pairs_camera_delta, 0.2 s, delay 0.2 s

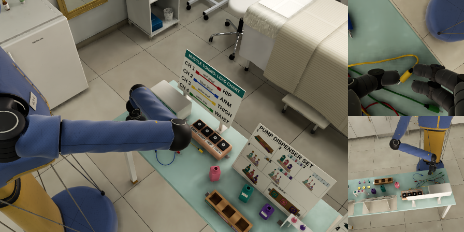R -203 102 1786, 0 57 82, -100 -4 2, 20, tips 0 -22 159, 15 21 161, -15 20 160. Base. Camera 2337, 0 -60 -80

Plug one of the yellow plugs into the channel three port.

position x=-7 y=+11 z=-12 rotation rx=+0.1 ry=+7.1 rz=+9.0 grip=+1 thumb thumb_x=+0 thumb_y=+0 thumb_z=+0 index index_x=+0 index_y=+1 index_z=+0 middle middle_x=+0 middle_y=+0 middle_z=+0 | base forward=+0 left=+0 turn_left=+0.0
